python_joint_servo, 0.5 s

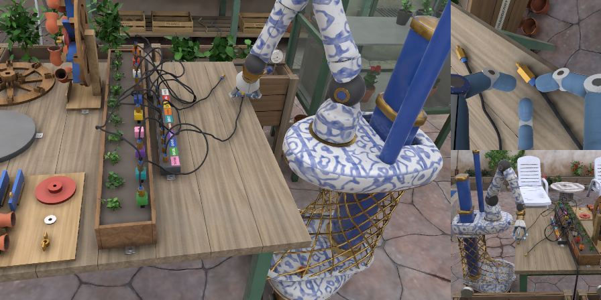R joints 43 23 7 139 -93 34 -32, 283 -327 29, -8 -59 -80, 11 80 -60, 26, tips 0 -21 133, 18 11 132, -18 10 132. Torso joints 491. Base. Camera 699 933 805, -22 -75 -63, -97 21 9
arm.servo_j([0.742, 0.405, 0.117, 2.420, -1.621, 0.593, -0.551])
arm.gripper.move(0.026)
arm.move_thumb(0.000, -0.021, 0.133)
arm.move_index(0.018, 0.011, 0.132)
arm.move_middle(-0.018, 0.010, 0.132)
torso.move(0.491)
base.move(0.000, 0.000, 0.000)

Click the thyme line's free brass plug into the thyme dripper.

arm.servo_j([0.865, 0.408, 0.128, 2.311, -1.271, 0.480, -0.944])
arm.move_index(0.019, 0.010, 0.133)
arm.move_middle(-0.019, 0.011, 0.132)
